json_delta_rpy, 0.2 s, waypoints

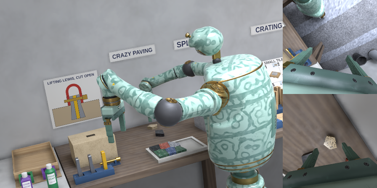R 586 -438 874, 0 -1 -100, 19 -98 1, 76. L 416 422 1108, 0 0 -100, 0 100 0, 110. Base. Camera -194 1691 1608, 35 -90 -25, -94 -32 -14

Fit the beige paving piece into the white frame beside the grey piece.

{"right": {"position": {"x": 4.7, "y": 1.6, "z": -35.0}, "rotation": {"roll": 0.0, "pitch": 0.0, "yaw": 0.1}}, "left": {"position": {"x": -0.2, "y": 0.2, "z": -0.1}, "rotation": {"roll": 0.1, "pitch": 0.0, "yaw": 0.0}}, "base": {"forward": -0.6, "left": -0.1, "turn_left": -0.1}}
